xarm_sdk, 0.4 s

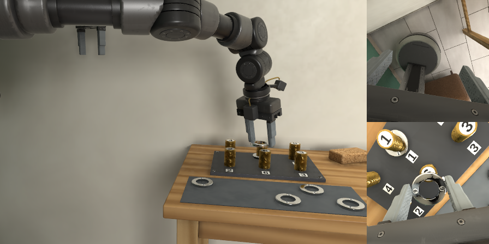R 670 -531 93, 26 -1 -97, -5 -100 0, 54. L 457 -15 330, 0 0 -100, 0 -100 0, 110. Camera -87 -970 319, 70 69 -21, 70 -71 1
right.set_servo_cartesian([670.0, -531.0, 93.0, 180.0, -15.1, -2.7])
right.set_gripper_position(417)
left.set_servo_cartesian([456.6, -14.9, 329.9, -179.9, 0.1, 0.0])
left.set_gripper_position(850)

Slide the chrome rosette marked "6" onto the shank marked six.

right.set_servo_cartesian([684.4, -534.0, 83.6, 180.0, -15.1, -2.7])
right.set_gripper_position(329)
left.set_servo_cartesian([457.0, -14.7, 329.7, -179.9, 0.1, 0.0])
